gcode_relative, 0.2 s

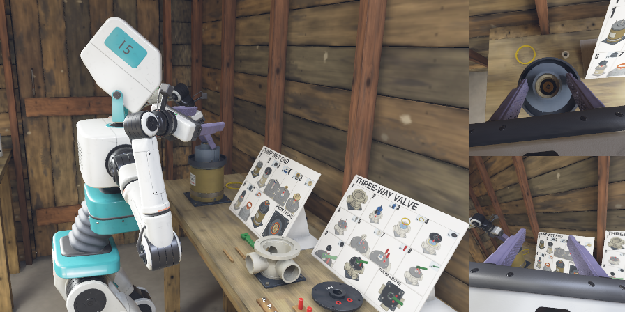R 250 -337 462, 82 56 -7, 51 -79 -33, 90. L 473 225 252, 50 1 -87, 3 -100 0, 82. Base. Camera -159 -1420 656, 40 88 -25, 91 -41 2

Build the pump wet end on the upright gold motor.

T1 G91 G1 X3.4 Y-13.6 Z-9.7 A-0.6 B1.2 C-2.5 S90.0
T2 G91 G1 X-2.4 Y2.7 Z13.2
